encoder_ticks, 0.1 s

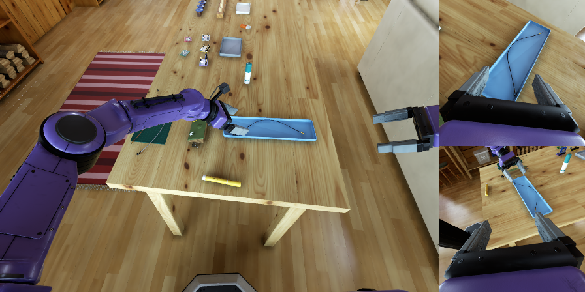R joints 100 90 73 82 122 92 -118, 480 -444 188, 27 81 -53, 95 -32 0, 94. L joints 91 5 53 52 3 -33 111, 655 -90 57, 23 -75 -62, -96 -29 0, 94. Torso joints 728. Camera 124 -3 635, 59 -2 -81, -4 -100 0
3186,3074,2877,2985,3439,3098,703,94,3081,2100,2655,2643,2087,1675,3307,94,728

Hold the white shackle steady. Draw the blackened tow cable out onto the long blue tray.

3186,3075,2876,2987,3439,3096,704,94,3189,2212,2643,2856,2044,1741,3331,94,729
